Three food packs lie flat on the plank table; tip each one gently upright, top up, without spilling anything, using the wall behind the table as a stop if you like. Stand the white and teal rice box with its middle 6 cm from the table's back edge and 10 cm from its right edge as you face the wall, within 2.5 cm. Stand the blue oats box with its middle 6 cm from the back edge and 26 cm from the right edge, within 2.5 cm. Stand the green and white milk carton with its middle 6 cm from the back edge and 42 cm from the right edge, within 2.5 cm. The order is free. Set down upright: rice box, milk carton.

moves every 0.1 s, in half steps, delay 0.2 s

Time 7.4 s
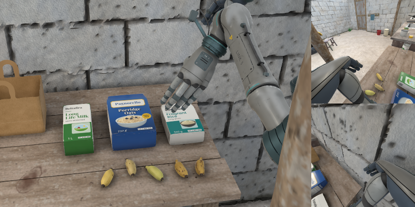C534 R556643582462585464445511583093t515490622i521603619m504605623r487605619l472601598e672594605 L517639470455585527536490593093t515510622i521397619m504395623r487394619l472398598e573627404

hold
Lt500502500i500498499m500499500
Lt500509498i500490495m500494497r500497499l500499500
Lt498518493i500480488m500485491r500491495l499494496
Lt500522487i500475482m500479485r500480487l499489492
Lt502519486i500484486m500480485r500480485l498483485
Lt500510489i500492490m500489490r500485487l498485484
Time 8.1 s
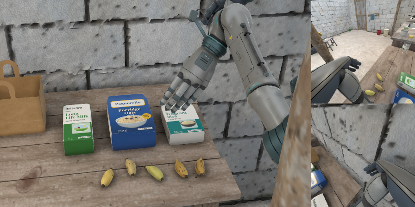C534 R556643582462585464445511583093t515490622i521603619m504605623r487605619l472601598e672594605 L517639470455585527536490593093t514522618i521382612m504385618r487389617l471395596e573627404

Lt500504494i500497495m500493493r500494494
Lr500495495
Li500500499l499497495
hold
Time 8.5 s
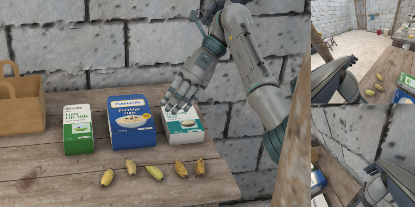C534 R556643582462585464445511583093t515490622i521603619m504605623r487605619l472601598e672594605 L517639470455585527536490593093t515537605i521370599m504369604r487371603l469378580e573627404

L494498500
L487496500498502504500
L479494502498504507500
L471492503498506510500
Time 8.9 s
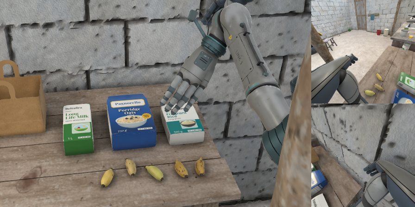C534 R556643582462585464445511583093t515490622i521603619m504605623r487605619l472601598e672594605 L516638470455585527536490593093t515537605i521370599m504368603r487368600l468376576e573627405

L464490504498508513500
L455486506497510515500
L448484510497510518500
L443482514495512522500
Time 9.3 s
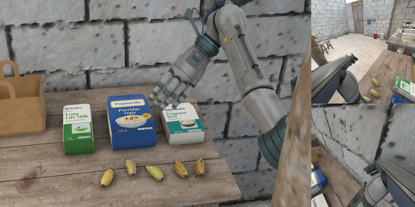C534 R556643582462585464445511583093t515490622i521603619m504605623r487605619l472601598e672594605 L509636470450582528541495591093t515537605i521370599m504368603r487368600l468376576e571629405

L440478519495516525500
L434474524494518526500
L434474530493520529500
L431470540493522532500e476518512
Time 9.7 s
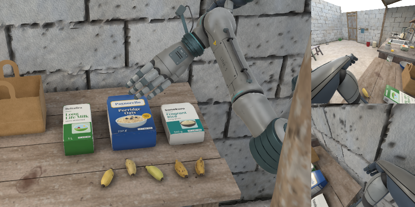C534 R556643582462585464445511583093t515490622i521603619m504605623r487605619l472601598e672594605 L494631475439573531552508585093t515537605i521370599m504368603r487368600l468376576e566632407

L433468548492524533500e471518519
L437464559490528535500e471512519
L440464569488530536500e473508520
L448464578490534537500e473506520
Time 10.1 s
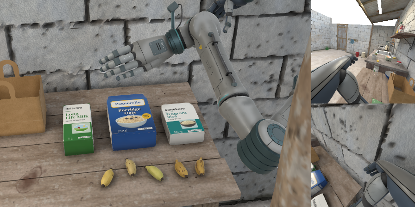C534 R556643582462585464445511583093t515490622i521603619m504605623r487605619l472601598e672594605 L481625483430562537561524575093t515537605i521370599m504368603r487368600l468376576e562635410

L458466590488538539500
L468466598484540540500
L480472606481542540500
L493478613481546540500e475500529
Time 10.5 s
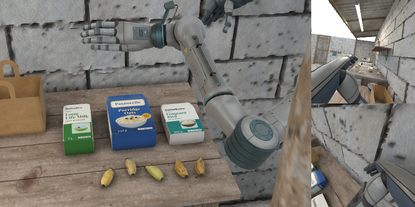C534 R556643582462585464445511583093t515490622i521603619m504605623r487605619l472601598e672594605 L471616501427547550568548555093t515537605i521370599m504368603r487368600l468376576e556636415

Re500496500 L506486615480548538500e478488527
L517494616476550536500e481482527
L531494620473554539500e480478530
L541502614474554535500e480478530
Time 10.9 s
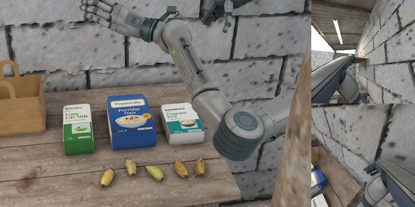C534 R556643582462585464445511583093t515490622i521603619m504605623r487605619l472601598e672594606 L470612524434537566565572524093t515537605i521370599m504368603r487368600l468376576e550636421

L549512598473554530500e485476526
L552528587469552526500e487474524
L549542571464548523500e490474522
L546558558459544519500e491472523
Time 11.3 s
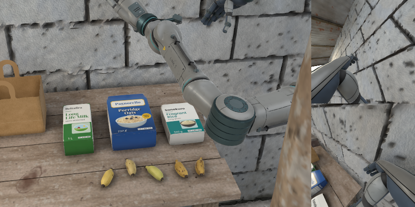C534 R556643582462585464445511583093t515490622i521603619m504605623r487605619l472601598e672594605 L479613549455539580546587484093t515537605i521370599m504368603r487368600l468376576e546631427

L539570540455540515500
L531578521451534510500
L520578502450528509500e499468517
L510576487450522509500e499476514
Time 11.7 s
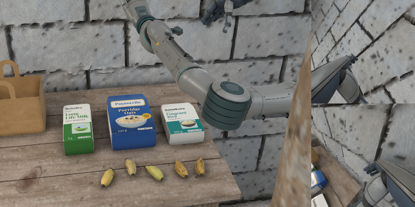C534 R556643582462585464445511583093t515490622i521603619m504605623r487605619l472601598e672594605 L489628560473559576524580446093t515537605i521370599m504368603r487368600l468376576e544625432

L499578474447516505500e502474512
L492568462450510506500
L485560455453506503500
L483550449456504503500
